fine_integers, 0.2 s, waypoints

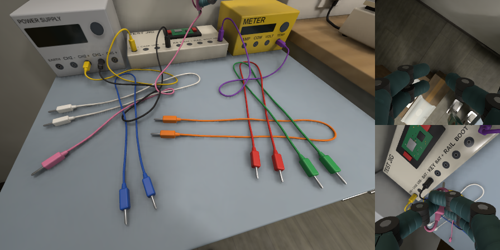R 584 -157 152, 9 50 -86, -70 -58 -41, 0, tips 0 -6 145, 12 -2 142, -12 13 149. L 449 424 239, 13 31 -94, 53 -82 -20, 18, tips 0 18 146, 12 -18 147, -12 -17 147. Base. Head -15 52. Camera 181 -19 236, 59 -15 -79, -25 -97 0
58417,-15701,15244,-24100,10223,1601,0,0,-643,14453,1151,-219,14240,-1152,1346,14890,44917,42390,23928,-27505,-7717,-3144,1844,0,1832,14592,1152,-1750,14696,-1151,-1694,14652,0,0,0,-2542,9131

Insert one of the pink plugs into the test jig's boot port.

58656,-15822,14971,-21030,13284,3332,0,0,657,13832,1151,-492,14090,-1151,-557,14087,44905,42398,23938,-27503,-7718,-3145,1822,0,1814,14588,1151,-1818,14685,-1151,-1683,14656,-3,1,1,-2514,9124
